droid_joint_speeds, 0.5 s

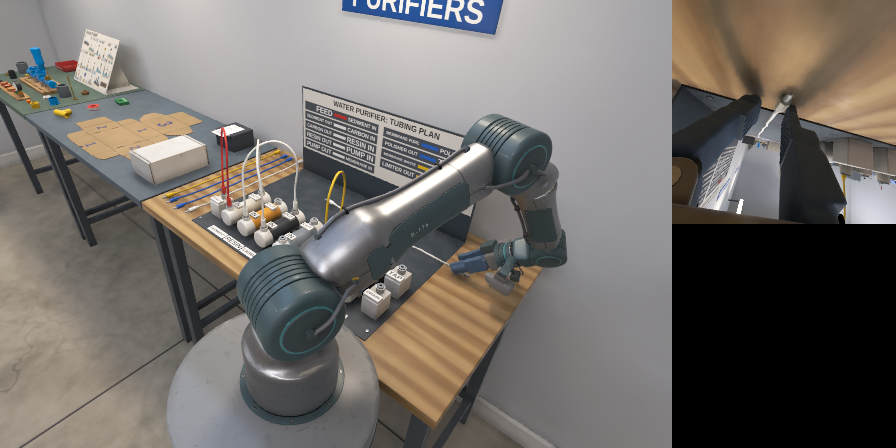R joints 3 62 81 -132 -68 36, 604 140 16, -25 70 -67, -94 -33 0, 30. Torso joints 186. Base. Camera -139 -369 727, 46 68 -57, 84 -53 4

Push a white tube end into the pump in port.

[-0.01, -0.16, 0.15, 0.13, 0.04, 0.05, 0.67, 0.000, 0.000, 0.000, 0.000]
